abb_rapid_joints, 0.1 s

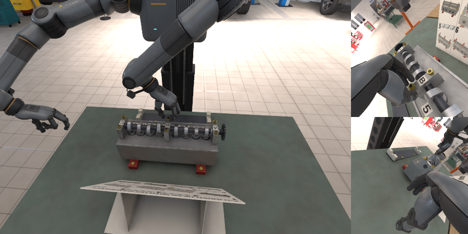R joints 40 72 -65 49 -52 88 44, 474 -461 185, 1 0 -100, -34 94 0, 72, tips 17 2 124, 28 91 125, 6 91 125, -13 40 67. L joints 101 12 -114 86 -82 87 -9, 391 -5 200, 0 1 -100, -11 -99 -1, 19, tips 16 -29 123, 25 -65 124, 6 -65 125, -13 -40 65. Torso joints 830. Base. Camera 912 87 704, -72 -8 -69, -9 100 -2
T_ROB_R: MoveAbsJ [39.8,72.0,-65.5,48.9,-51.5,88.1,43.6], vmax, fine, tool0;
T_ROB_R: g_MoveTo 72.2;
T_ROB_R: Set_thumb [16.6,2.3,123.8];
T_ROB_R: Set_index [27.6,90.9,124.7];
T_ROB_R: Set_middle [5.6,91.0,124.6];
T_ROB_R: Set_ring [-13.1,40.1,66.9];
T_ROB_L: MoveAbsJ [101.0,12.5,-113.6,86.4,-81.6,86.5,-8.7], vmax, fine, tool0;
T_ROB_L: g_MoveTo 19.0;
T_ROB_L: Set_thumb [16.3,-29.1,123.5];
T_ROB_L: Set_index [25.1,-64.7,124.4];
T_ROB_L: Set_middle [5.6,-64.6,124.5];
T_ROB_L: Set_ring [-13.1,-40.0,65.2];
Set_torso [829.6];
Set_base [0.0,0.0,0.0];

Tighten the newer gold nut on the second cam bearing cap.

T_ROB_R: MoveAbsJ [39.8,71.9,-65.5,48.7,-51.5,88.1,43.6], vmax, fine, tool0;
T_ROB_R: g_MoveTo 71.8;
T_ROB_R: Set_thumb [16.7,2.6,123.7];
T_ROB_R: Set_index [28.0,90.8,124.6];
T_ROB_R: Set_middle [5.6,90.7,124.5];
T_ROB_R: Set_ring [-13.2,40.0,66.4];
T_ROB_L: MoveAbsJ [96.2,13.9,-112.8,78.3,-70.5,89.2,4.7], vmax, fine, tool0;
T_ROB_L: g_MoveTo 19.2;
T_ROB_L: Set_thumb [15.8,-28.6,123.5];
T_ROB_L: Set_index [25.3,-64.9,124.4];
T_ROB_L: Set_middle [5.6,-65.3,124.5];
T_ROB_L: Set_ring [-13.1,-40.0,66.6];
Set_torso [830.5];
